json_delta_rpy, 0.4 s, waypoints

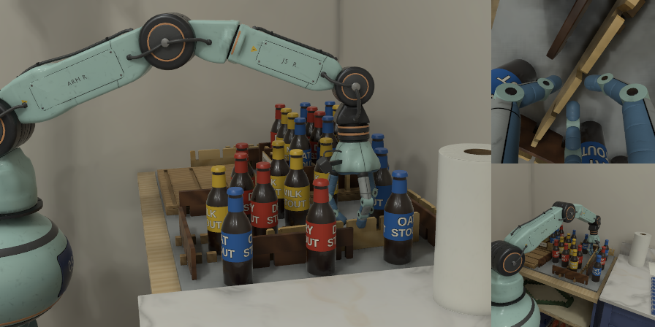R 655 -182 74, 0 -11 -99, -7 99 -11, 32, tips 0 -24 147, 21 12 147, -21 12 147. Base. Camera 229 -1381 511, 17 95 -25, 98 -18 -3

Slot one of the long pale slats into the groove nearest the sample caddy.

{"arm": {"position": {"x": 0.2, "y": 0.0, "z": -11.2}, "rotation": {"roll": 0.0, "pitch": -0.1, "yaw": 0.0}, "grip": 0.21, "thumb": {"thumb_x": 0.0, "thumb_y": 2.9, "thumb_z": 0.0}, "index": {"index_x": -2.9, "index_y": -1.4, "index_z": 0.0}, "middle": {"middle_x": 2.9, "middle_y": -1.4, "middle_z": 0.0}}}
